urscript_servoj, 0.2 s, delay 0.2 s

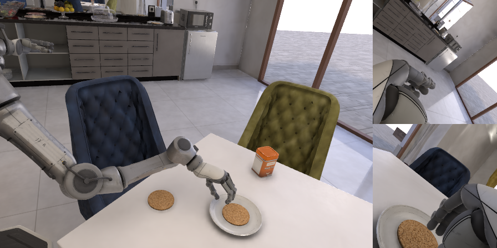R joints 3 41 19 68 -23 -70 82, 392 -883 806, -4 -42 -91, -9 -90 42, 31, tips 15 27 134, 25 74 136, 7 75 135, -11 75 131. L joints 30 21 -39 140 -16 -85 132, 580 59 1143, 65 -75 -16, -74 -66 10, 104, tips 9 10 133, 25 -112 135, 6 -113 135, -11 -113 131. Torso joints 720. Camera -301 -941 1454, 83 27 -48, 36 -93 10
servoj([0.0557, 0.7210, 0.3310, 1.1820, -0.4061, -1.2134, 1.4236]) # right
rq_move(178) # right
set_thumb([0.015, 0.027, 0.134]) # right
set_index([0.025, 0.074, 0.136]) # right
set_middle([0.007, 0.075, 0.135]) # right
set_ring([-0.011, 0.075, 0.131]) # right
servoj([0.5190, 0.3660, -0.6819, 2.4353, -0.2743, -1.4917, 2.2978]) # left
rq_move(0) # left
set_thumb([0.009, 0.010, 0.133]) # left
set_index([0.025, -0.112, 0.135]) # left
set_middle([0.006, -0.113, 0.135]) # left
set_ring([-0.011, -0.113, 0.131]) # left
set_torso([0.720])

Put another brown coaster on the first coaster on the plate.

servoj([-0.0134, 0.6882, 0.3843, 1.4077, -0.2585, -1.3513, 1.2678]) # right
set_thumb([0.014, 0.027, 0.134]) # right
set_index([0.025, 0.075, 0.135]) # right
servoj([0.5178, 0.3665, -0.6822, 2.4362, -0.2750, -1.4912, 2.2979]) # left
